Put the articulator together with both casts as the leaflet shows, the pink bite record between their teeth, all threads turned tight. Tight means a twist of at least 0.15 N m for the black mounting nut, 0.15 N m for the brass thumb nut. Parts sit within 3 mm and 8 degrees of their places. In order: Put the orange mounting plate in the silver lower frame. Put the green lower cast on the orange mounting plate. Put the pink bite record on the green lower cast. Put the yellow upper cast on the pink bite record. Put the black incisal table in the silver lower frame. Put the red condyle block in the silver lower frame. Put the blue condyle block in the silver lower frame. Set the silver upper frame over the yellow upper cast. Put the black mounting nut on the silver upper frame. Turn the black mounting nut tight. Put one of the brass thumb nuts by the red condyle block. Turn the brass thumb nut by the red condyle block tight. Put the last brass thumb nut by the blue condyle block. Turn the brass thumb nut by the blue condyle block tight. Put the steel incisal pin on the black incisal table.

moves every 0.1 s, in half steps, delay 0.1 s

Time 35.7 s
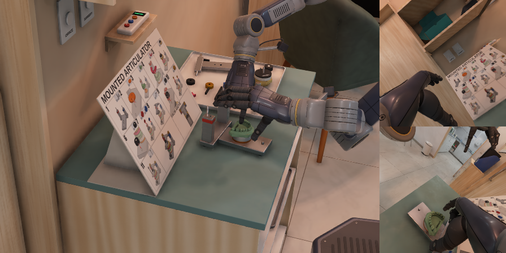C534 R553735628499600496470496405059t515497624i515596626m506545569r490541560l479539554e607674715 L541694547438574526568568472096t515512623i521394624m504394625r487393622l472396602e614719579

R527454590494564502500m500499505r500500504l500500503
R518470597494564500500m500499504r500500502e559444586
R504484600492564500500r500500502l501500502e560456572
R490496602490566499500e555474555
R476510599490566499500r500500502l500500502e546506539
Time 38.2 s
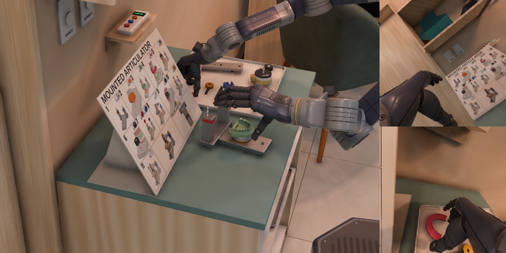C534 R509757685482597481428500569058t515497624i515596626m506544574r490541566l479539559e608687707 L541694547438574526568568472096t515512623i521394624m504394625r487393622l472396602e614719579

R502512500
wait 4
R504498500
hold
R504498500
hold
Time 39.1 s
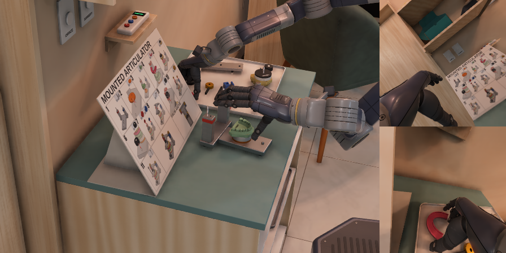C534 R509759684482597481428500569056t515498625i515594626m506544574r490541566l479539559e608688706 L541694547438574526568568472096t515512623i521394624m504394625r487393622l472396602e614719579

hold
Rt500503500i500497500
Rt500505500i500496500
Ri500496500
Rt500505500i500496500
Rt500505500i500496500
Rt500505500i500496500
Rt500505500i500496500
Rt500505500i500496500
Rt500502500i500499500
Rt500506500i500495500m500500499r500500499l500500499
Rt500510500i500490500m500500497r500500497l501500497
Rt500512500i501488500
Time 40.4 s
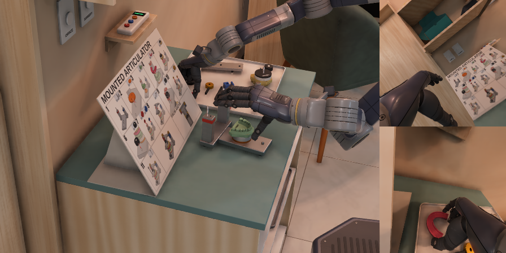C534 R509759684482597481428500569045t515505624i515587625m506544574r490541566l478539559e608688706 L541694547438574526568568472096t515512623i521394624m504394625r487393622l472396602e614719579

Rt500513500i501488500m500500497r500500497
Rt500513500m500500497r500500497l501500497
Rm500500497
Rm500500497r500500497
Rm500500497r500500497l500500498
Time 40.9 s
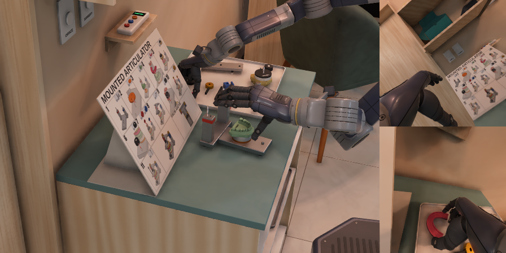C534 R509759684482597481428500569044t515506624i515586626m506544569r490540561l479539555e608688706 L541694547438574526568568472096t515512623i521394624m504394625r487393622l472396602e614719579

R502496500
R504480500502494500500m500500497r500501497l500501498
R506458500502488500500
R516432497504474500500e511470549
R530416494508460498500t501513500m500501498r499501498l500501499e518462565
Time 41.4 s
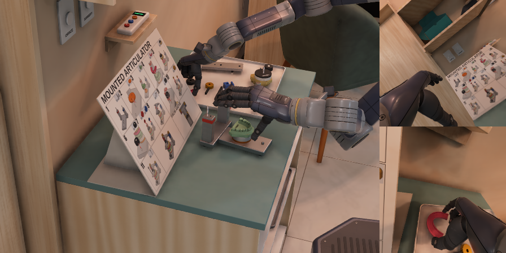C534 R510753684484597481423499564044t515506624i515586626m506544564r490541558l479540552e609684713 L540694547438574526568568472096t515512623i521394624m504394625r487393622l472396602e614719579

R545412485508452498500e524462568
R556418473508450498500e528464562
R560426462506448496500e525464550
R563436452504446496500
R566444442504446496500
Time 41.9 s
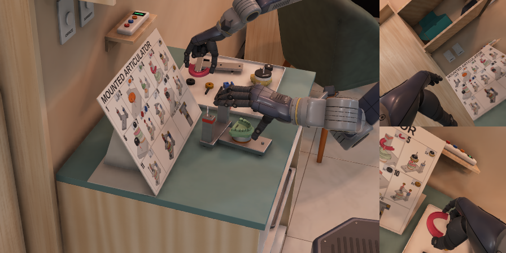C534 R523731678493598484403497524044t515507625i515587626m506545563r490542556l479541551e617675729 L541694547438574526568568472096t515512623i521394624m504394625r487393622l472396602e614719579

R566452434504448496500
R563462428502448496500e502478508
R559470421500448494500
R555478415498448494500
R552488409498446496500
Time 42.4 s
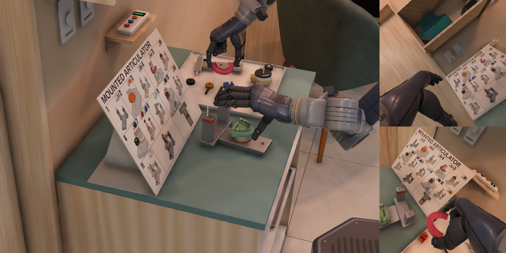C534 R540721659504599486403500476044t515507625i515587626m506545563r490542556l479541551e617671730 L541694547438574526568568472096t515512623i521394624m504394625r487393622l472396602e614719579

R544500406496446496500
R538510404496448496500e469518454
R528524406496450496500e465522444
R520538409494450494500e466532434
R509554420492450494500e471546424
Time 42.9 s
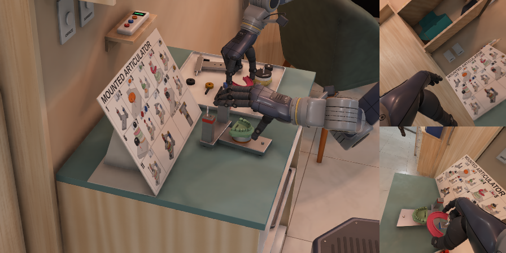C534 R550724633515598488426503433044t515507625i515587626m506545563r490542556l479541551e609676717 L541694547438574526568568472096t515512623i521394624m504394625r487393622l472396602e614720579

R500568434492450496500e477550418
R497568456492456498500e485544425
R497558476494466498500
R500534492496482500500
R502512500
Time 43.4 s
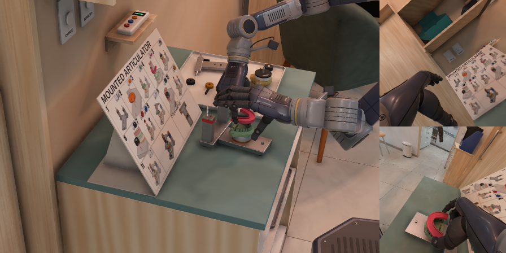C534 R550740620524596490457501410044t515507625i515587626m506545563r490542556l479541551e605686700 L540694547438574526568568472096t515512623i521394624m504394625r487393622l472396602e614719579

hold
hold
hold
hold
R502500502
R502502504498498498500
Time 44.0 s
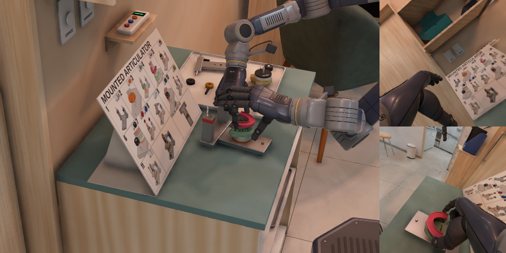C534 R550741620523597489458500409044t515507625i515587626m506545563r490542556l479541551e605686700 L541694547438574526568568472096t515512623i521394624m504394625r487393622l472396602e614719579

R502508504
R502512500
R502514500
R502512502
R502508502
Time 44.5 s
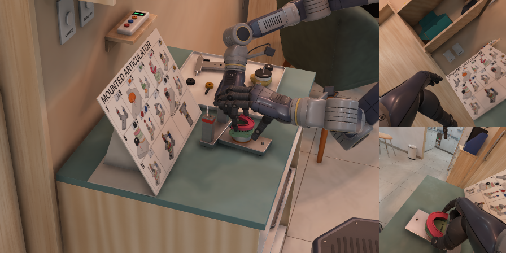C534 R549744620525596489459500409044t515507625i515587626m506545563r490542556l479541551e605688699 L541694547438574526568568472096t515512623i521394624m504394625r487393622l472396602e614719579

hold
R504500500
hold
Rt501509500i500491500r500501500l500501500
R502500502500502500500t500503500i500497500
Rt500499500i500501500r500499500l500499500
Rt500498500i500502500r500499500l500499500
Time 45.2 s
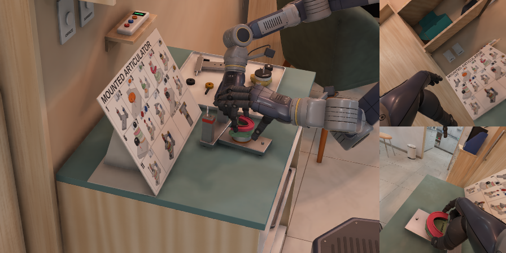C534 R549745620525596489458500409046t515505625i515588625m506545563r490542556l478541551e606688699 L541694547438574526568568472096t515512623i521394624m504394625r487393622l472396602e614719579

R502496500t500497500i500503500
R502478500t500496500i500504500
R504458506502500502500t500496500i500504500m500499505r500499504l500500503
R512448531511504509500i500503500m500499506l501499503e499466544
R521450557519510515500m500500507r500499507l501499506e510458571
R527456578521512519500m500500506l501500504e523458586
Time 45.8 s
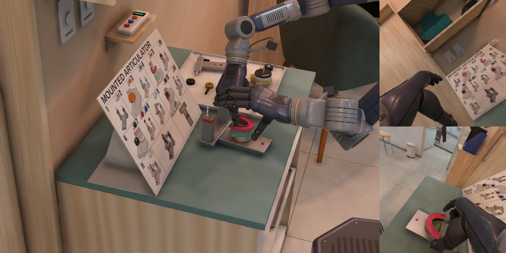C534 R551737625520598494456503410053t515501625i515593626m506544568r490540560l478540554e606682708 L540694547438574526568568472096t515512623i521394624m504394625r487393622l472396602e614719579

R533466588523514521500t500499500m500500505r500500504l500500503e531460584
R534476594525514522500r500500502l500500502e537462580
R532482596523514521500m500500502r500500502e544464575
R532488596523514521500e548468569
R532490596523514523500l500500501e552472563
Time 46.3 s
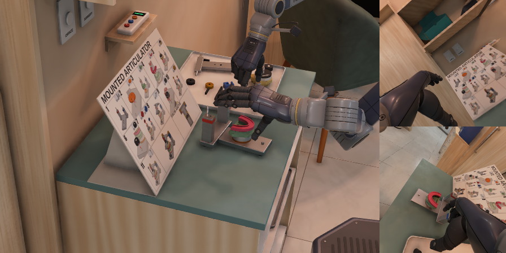C534 R558729650500599513442511419054t515500625i515593626m506544574r490540565l478540558e618672731 L541694547438574526568568472096t515512623i521394624m504394625r487393622l472396602e614719579

R532494596523512523500e558480560
R532498596521512523500e565486556
R532502596520514525500e569494550
R532506596520514525500e575504547
R532512596520512525500e582512541
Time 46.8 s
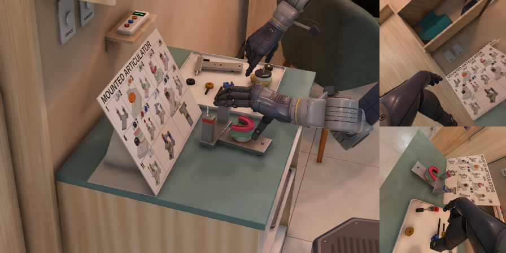C534 R566729677480592534430511430054t515500625i515593626m506544574r490540566l478540559e637669746 L541694547438574526568568472096t515512623i521394624m504394625r487393622l472396602e614719579

R532520594518512527500e592526536
R531532590518512529500e597542526
R527542584518510527500e597558512
R520548559515508523500e580566497
R512546533511506519500
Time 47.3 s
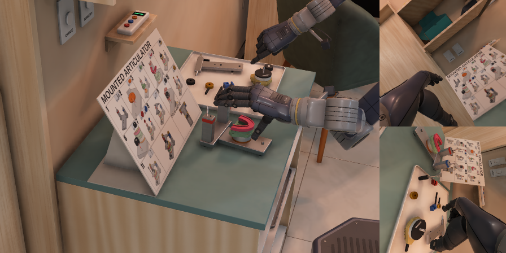C534 R573736702463578551421503439054t515500625i515593626m506544574r490540566l478540559e663681751 L541694547438574526568568472096t515512623i521394624m504394625r487393622l472396602e614719579

R505528512507504510500
hold
R502500500
hold
R502502500t500503500i500497500
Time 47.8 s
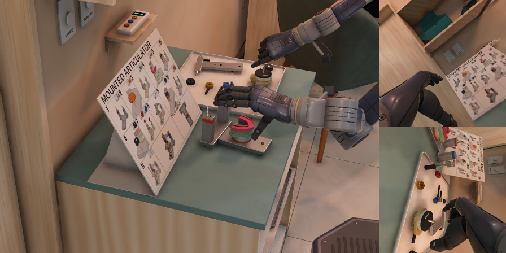C534 R574742705460573555419500441054t515500625i515593626m506544574r490540566l478540559e667687750 L541694547438574526568567472096t515512623i521394624m504394625r487393622l472396602e614719579

R502516498
R502530498502498502500
R502536500t500503500i500497500
R502536500t500508500i500492500m500500498r500500498l501500499
R502534500t500502500i500498500m499500500r500501500l501499500
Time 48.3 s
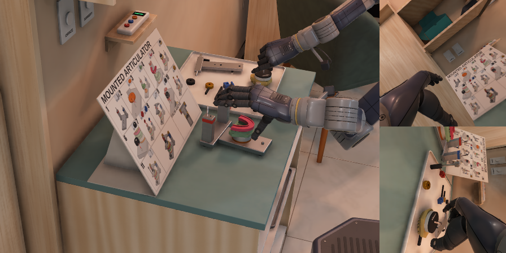C534 R574749705459573555420500440046t516505625i515588626m506544574r490540566l478540559e668692747 L541694547438574526568567472096t515512623i521394624m504394625r487393622l472396602e614719579

R502528498t500498500i500503500m500500501r500500501
R502516498i500505500m500500501r500500501l500500501
hold
Rt499499500
hold
Rt500503500i500497500
Rt500504500i500496500
Ri500496500
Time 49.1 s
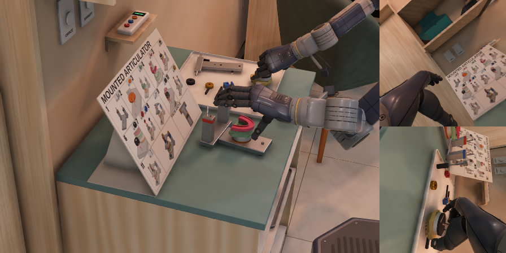C534 R574753705459573555420500440047t515504625i515589626m506544574r490540566l479539560e669695746 L541694547438574526568568472096t515512623i521394624m504394625r487393622l472396602e614719579

Rt500504500i500496500
Ri500496500
Rt500503500i500496500
Rt500503500i500496500
Rt500503500i500495500
Rt500503500i500495500
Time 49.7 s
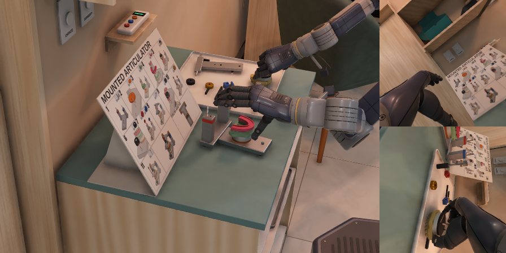C534 R574753705459573555420500440036t515511625i515580626m506544574r490540566l479539560e669695746 L541694547438574526568568472096t515512623i521394624m504394625r487393622l472396602e614719579

Rt500503500i500500499
Rt500499500i500499500
Rt500507499i500491499m500500499r500500499l500500499
Rt501515498i501482498m500500497r500500497l500500497
Rt501522497i502478496l501500497
Rm500500497r500500497
R502498500t502524496i503477495m500500497r500500497l501501498
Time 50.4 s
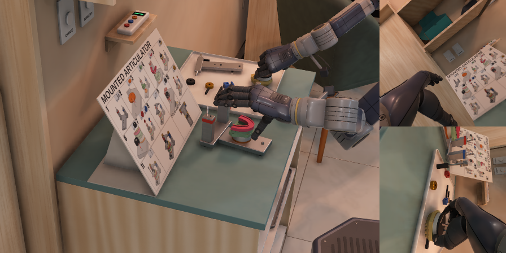C534 R574753705459573555420500440033t515513624i515578625m506544571r490540563l479539557e669695746 L541694547438574526568568472096t515512623i521394624m504394625r487393622l472396602e614719579

Rm500500497l501500498
Rm500500497r500500497l500500498
Rt501523496m500500497r500500497l500500498
hold
Rm500500497r500501497l500501498
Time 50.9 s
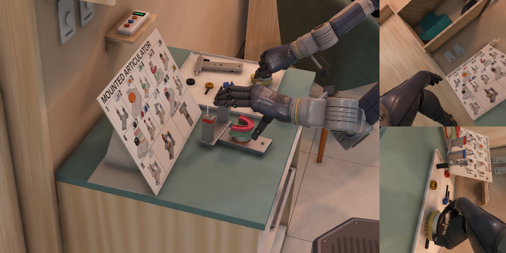C534 R574753705459573555420500440033t515513624i515578625m506544566r490540558l479540553e669695746 L541694547438574526568568472096t515512623i521394624m504394625r487393622l472396602e614719579

hold
R500500498
Rm500501498r500501499l500501499
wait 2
R502478498500498500500r499501499
R502454496498496498500
R499428488498490498500
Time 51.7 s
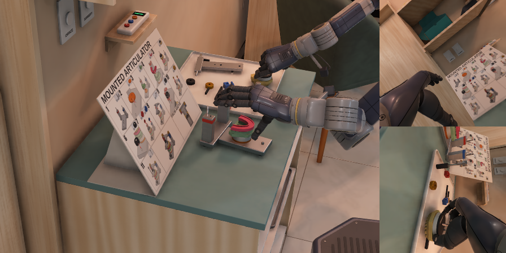C534 R573750705458573554420500439033t515513624i515578625m506545563r490542556l478542551e668691748 L541694547438574526568567472096t515512623i521394624m504394625r487393622l472396602e614719579

R496412474498484498500e462418530
R493412453498480496500
R488422435498480496500
R483436423498480498500
R481448415496478500500
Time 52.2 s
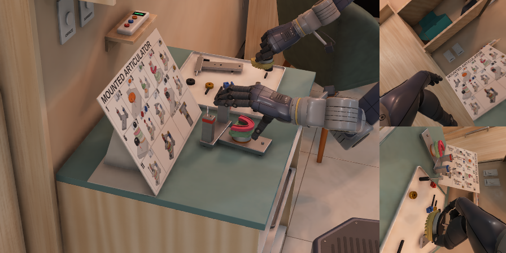C534 R571729693453575546431501427033t515513624i516578625m506545563r490542556l478542551e654673752 L541694547438574526568568472096t515512623i521394624m504394625r487393622l472396602e614719579

R481458411498478500500e419470477
R480466409498480500500e414476467
R480476405498480500500e416486461
R480482403498478500500
R478488402500478502500
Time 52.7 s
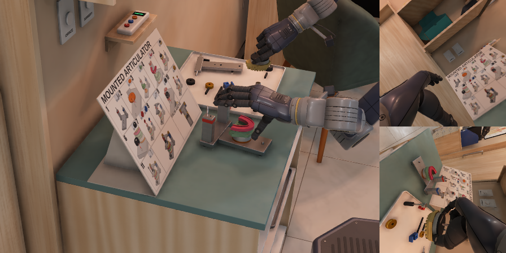C534 R564721667446577534447500415033t515513624i516578625m506545563r490542556l478542551e632668743 L541694547438574526568567472096t515512623i521394624m504394625r487393622l472396602e614719579

R478494404500480502500
R480500403500480502500e433504442
R480504403500478504500e440502440
R480512405500478504500e446508437
R480522407500480504500e452516435
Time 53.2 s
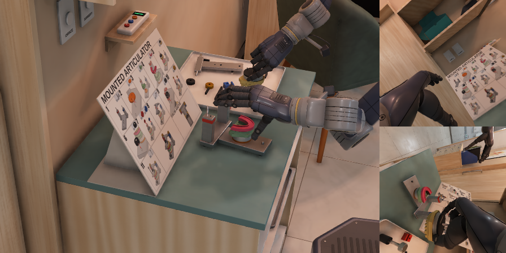C534 R557721640438575523465500406033t515513624i516578625m506545563r490542556l478542551e614669727 L541694547438574526568568472096t515512623i521394624m504394625r487393622l472396602e614719579

R481532411500480504500
R485542419502480504500
R489548443502482504500
R496548470500486504500
R499530490t503523496r500501500
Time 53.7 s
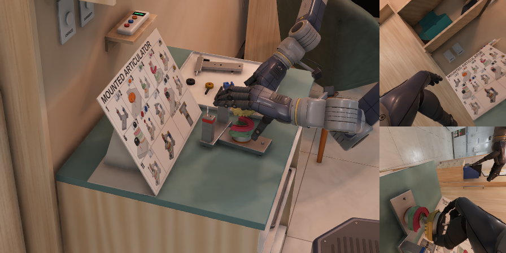C534 R552731619433573513481501402033t515513624i516578625m506545563r490542556l478542551e607676713 L541694547438574526568567472096t515512623i521394624m504394625r487393622l472396602e614719579

hold
hold
hold
hold
Rt500523496
hold
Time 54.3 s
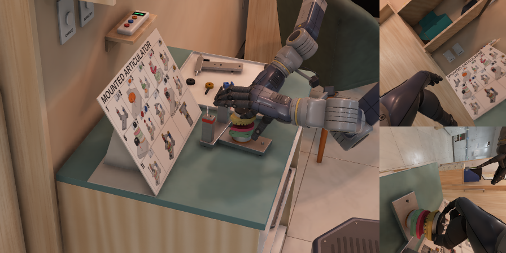C534 R552734618433573511483500401033t517513624i516577625m506545563r490543556l478542551e607678713 L541694547438574526568568472096t515512623i521394624m504394625r487393622l472396602e614719579

R502498504
hold
hold
hold
R502504502502500502500
R502510502
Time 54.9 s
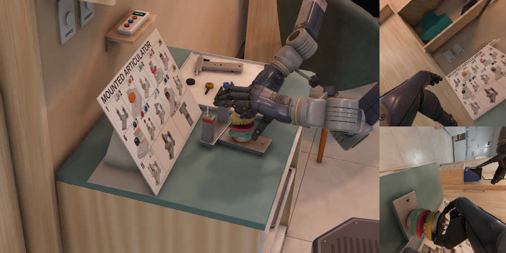C534 R552734619432573512483500401033t516513624i516578625m506545563r490543556l478542551e607678713 L541694547438574526568568472096t515512623i521394624m504394625r487393622l472396602e614719579

R504514500502500500500
R504514500
hold
hold
hold
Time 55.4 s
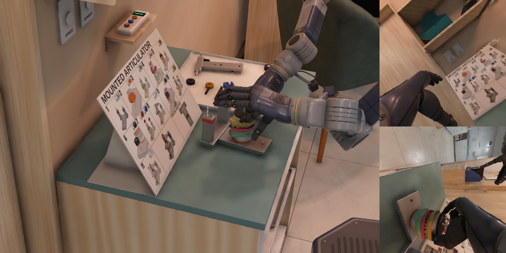C534 R552737619432572512483501401034t516513624i515578625m506545563r490543556l478542551e607680712 L541694547438574526568568472096t515512623i521394624m504394625r487393622l472396602e614719579

R502500502t500512499i501488499
Rt500499500i500499500
Rt500498500i500501500
R502494500t500497500i500502500
R502478500t500497500i500504500e492476498
R504456506498504498500t500495500i500507500m500499503r500499502l500499501
R508442529494516494500t499497500m500499507r500498504l500498504
R515436555491528489500t499499500m500498507r500499503l500499503
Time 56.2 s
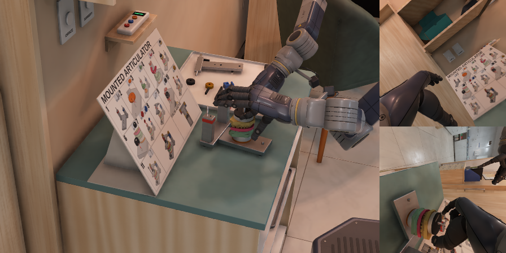C534 R552731620434573514480500402042t516507625i515584626m506544564r490542557l478541552e607675715 L541694547438574526568568472096t515512623i521394624m504394625r487393622l472396602e614719579

R519450579491534487500i500501500m500500507r500499506l501499505
R524470598491536485500m500500505l501499504e538490560
R526484606493538488500r500499505l501499504e546494565
R526494606495540490500r500500502e548500559
R526502604497540490500m500500501r500500502e551508553
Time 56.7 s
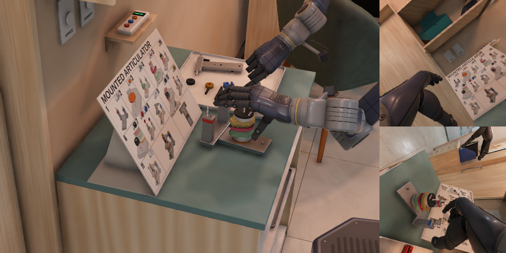C534 R558722644449582526450496414043t515507625i515586625m506543574r490540565l479539559e618672731 L541694547438574526568568472096t515512623i521394624m504394625r487393622l472396602e614719579

R526508604496540492500r500500501l500500501e553510547
R526512604498540492500e555510545
R526516606500542492500e554510537
R526520604502542494500e552510533
R526522602504540496500e552512529
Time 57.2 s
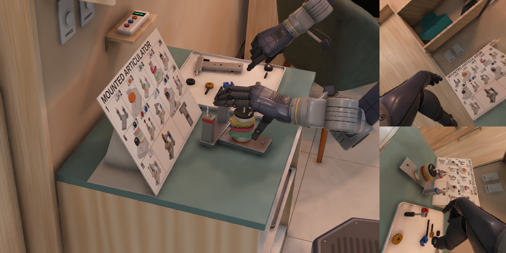C534 R566725673468586540421499439043t515507625i515586625m506543574r490540566l478539560e634675743 L541694547438574526568568472096t515512623i521394624m504394625r487393622l472396602e614719579

R526526602506540496500e551512525
R524528600506540498500e547512519
R524532600508540498500e543514515
R524534600510540501500e539516510
R524540596512540501500e534520506
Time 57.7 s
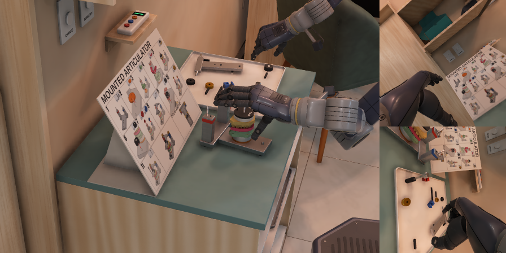C534 R573733702488584553404503472043t515507625i515586625m506543574r490540566l478539560e648679748 L541694547438574526568568472096t515512623i521394624m504394625r487393622l472396602e614719579

R522546594514538503500e528522502
R521554589516538503500
R519560581516536503500
R514560559514530505500
R510554535512522505500
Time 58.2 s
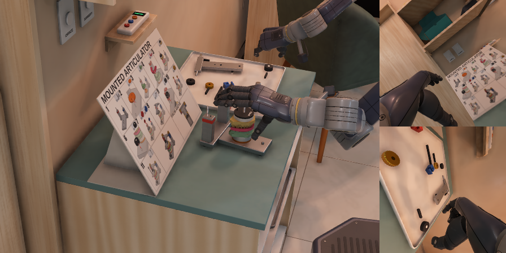C534 R579747726506576564400502508043t515507625i515586625m506543574r490540566l478539560e654688747 L541694547438574526568567472096t515512623i521394624m504394625r487393622l472396602e614719579

R505532512508512502500
R502510502
R502500498
hold
hold
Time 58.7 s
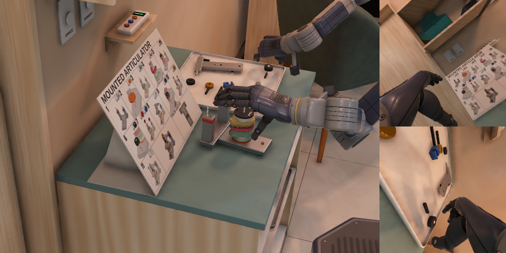C534 R580753729510573567401500516043t515507625i515586625m506543574r490540566l478539560e653691745 L541694547438574526568568472096t515512623i521394624m504394625r487393622l472396602e614719579

hold
hold
R500498498
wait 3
R502504498t500507500i500495500
R502506498t500510500
R502508498i500495500e492500498
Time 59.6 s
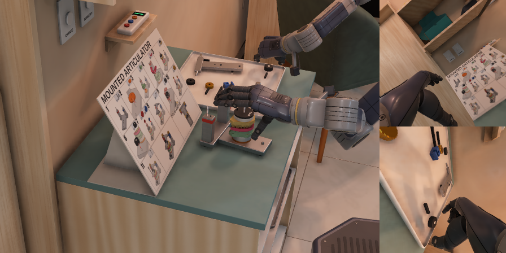C534 R580754729510573567401500516036t515512625i515583625m506543574r490540566l478539560e652691745 L541694547438574526568568472096t515512623i521394624m504394625r487393622l472396602e614719579

R502508500t500503500i500495500
R502508500t500501500i500495500
R502508498500502500500t500503500i500495500m500500499l501500499
R502512498t500501500i500498500m499500500l501500500
R502516498500500500500t500507499i500493499m500500499l500500499
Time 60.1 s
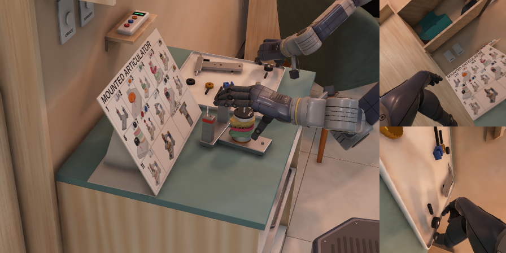C534 R580757729511573567401500516027t515518625i515576626m506543574r490540566l479539559e652692744 L541694547438574526568568472096t515512623i521394624m504394625r487393622l472396602e614719579

R502512500t500499500i500501500m500500501l500500501
R502504500i500501500
Rm500500501
hold
Rt500505500i500496500
Rt500506500i500495500
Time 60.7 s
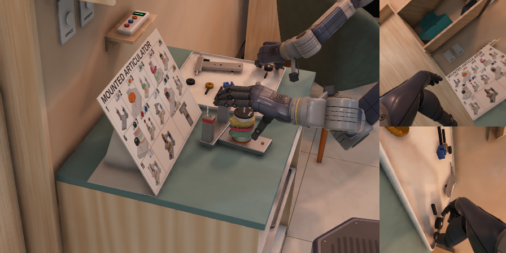C534 R580759729511573567401500516028t515517625i515576625m506543575r490540566l479539560e652693744 L541694547438574526568568472096t515512623i521394624m504394625r487393622l472396602e614719579

Rt500506500
Rt500505500i500495500
Rt500505500i500495500
Rt500504500
Rt500505500i500495500
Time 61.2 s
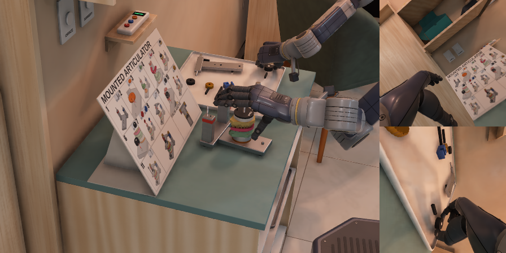C534 R580759729511573567401500516016t515525625i516569626m506543575r490540566l479539560e652693744 L541694547438574526568568472096t515512623i521394624m504394625r487393622l472396602e614719579

Rt500503499i500497499l500500499
Rt501509498i501491498m500500498r500500498l500500498
Rt501515495i502485495m500500497r500500497l501500497
Rt501517495i502483495m500500497
Rt501517495i502483495m500500497r500500497l501501497
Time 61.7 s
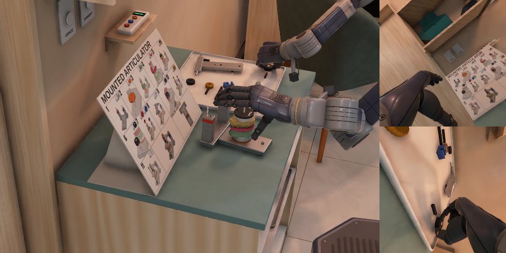C534 R580759729511573567401500516013t515528624i516567625m506543572r490540563l479539557e652693744 L541694547438574526568568472096t515512623i521394624m504394625r487393622l472396602e614719579

Rm500500497r500500497
Rm500500497l501500498
Rm500500497r500500497l500500498
R502496498
R500476496498498500500m500500497r500501497l500500498
R501454488496492500500m500500497l500501498
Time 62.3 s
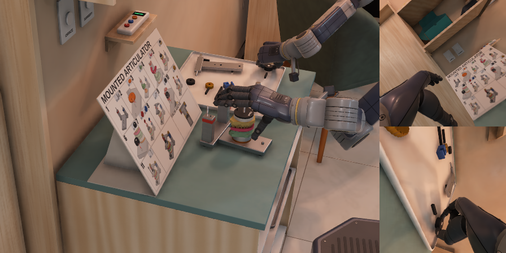C534 R580758728511574567401500516013t515528624i516567625m506544567r490540559l479540554e652692745 L541694547438574526568567472096t515512623i521394624m504394625r487393622l472396602e614719579

R498438462494484498500e493470512
R496432434492478498500t502517495m500501497r500501498e481470509
R495436416490474497500e472478500
R494444407490472497500l500501499e464486494
R492450403492472500500r499501499e457490487
